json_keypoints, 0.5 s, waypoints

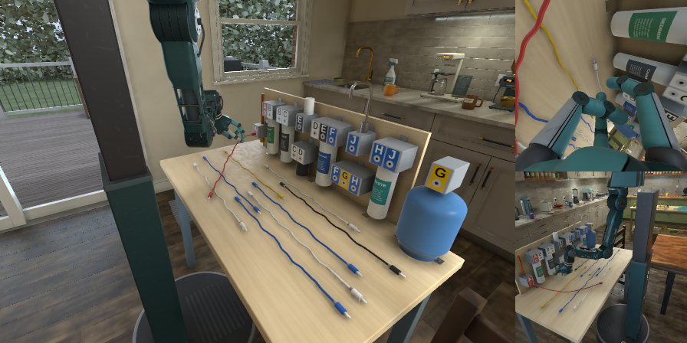R 397 282 153, 68 -24 -69, 44 -62 65, 27, tips 0 29 107, 16 9 152, -15 9 153. Base. Camera -134 -735 579, 47 75 -46, 85 -53 0
{"arm": {"points": [314.8, 310.1, 235.8, 386.4, 296.5, 137.6, 407.2, 267.2, 168.2], "thumb": [0.0, 29.3, 106.7], "index": [16.0, 9.2, 152.1], "middle": [-15.5, 8.9, 152.7]}, "base": [0.0, 0.0, 0.000]}

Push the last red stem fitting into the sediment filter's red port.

{"arm": {"points": [256.0, 261.4, 205.0, 293.1, 204.9, 103.0, 298.8, 170.6, 135.2], "thumb": [0.0, 29.2, 106.8], "index": [15.9, 9.2, 151.5], "middle": [-16.2, 8.8, 151.8]}}
